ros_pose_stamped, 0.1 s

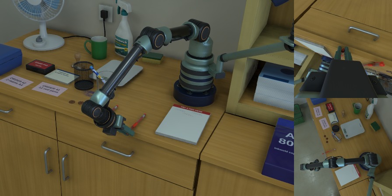R 341 190 5, -62 -34 -71, 69 -68 -27, 10. Camera 667 1197 754, -31 -81 -50, -94 33 6
pose: {position: {x: 0.3409, y: 0.1896, z: 0.0051}, orientation: {x: 0.832, y: 0.401, z: -0.382, w: 0.022}}
gripper: {position: 0.0103}

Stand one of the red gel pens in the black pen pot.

pose: {position: {x: 0.3409, y: 0.1895, z: 0.0054}, orientation: {x: 0.832, y: 0.401, z: -0.382, w: 0.022}}
gripper: {position: 0.0000}
